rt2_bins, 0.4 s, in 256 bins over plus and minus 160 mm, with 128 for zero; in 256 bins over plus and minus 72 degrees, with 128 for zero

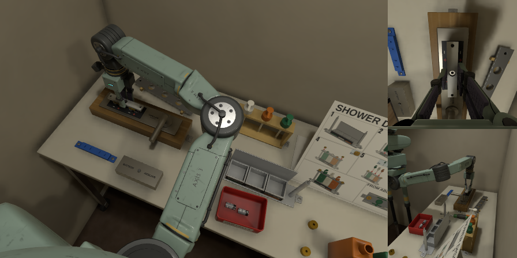R 603 408 96, 0 0 -100, 98 18 0, 21. Base. Camera 253 -38 797, 47 23 -85, 54 -84 7

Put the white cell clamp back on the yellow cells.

0 128 128 123 128 128 128 255 128 128 128
